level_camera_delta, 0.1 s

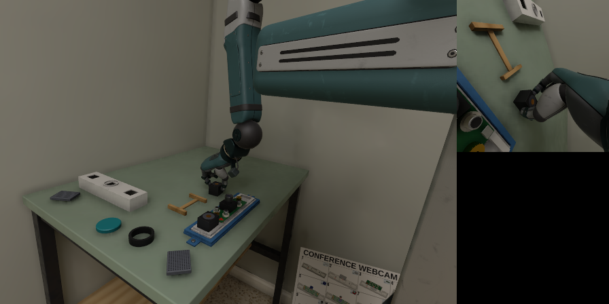R -16 304 692, 17 92 36, -91 0 42, 18, tips 15 23 124, 15 69 126, 7 44 64. Base. Camera 1133, 2 26 96, 100 -8 0

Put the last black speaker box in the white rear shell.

R500500500500500500504t500497500i500504500m500500501 B500500500
